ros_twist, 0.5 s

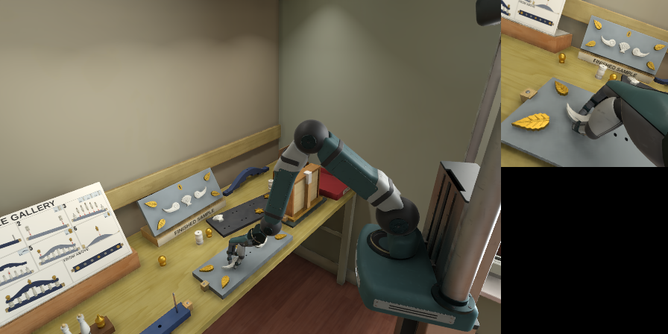R 587 21 37, 19 35 -92, 87 -49 -1, 7, tips 16 30 124, 16 59 125, 6 45 63. Base. Camera 226 802 833, 30 -86 -42, -95 -31 -4

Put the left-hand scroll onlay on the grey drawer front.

twist: {linear: {x: -0.022, y: 0.007, z: 0.029}, angular: {x: 0.00, y: 0.00, z: 0.02}}
gripper: {position: 0.027}
thumb: {thumb_x: -0.001, thumb_y: -0.041, thumb_z: 0.004}
index: {index_x: -0.002, index_y: 0.049, index_z: 0.004}
middle: {middle_x: 0.000, middle_y: -0.004, middle_z: 0.012}
cmd_vel: {linear: {x: 0.000, y: 0.000}, angular: {z: 0.000}}
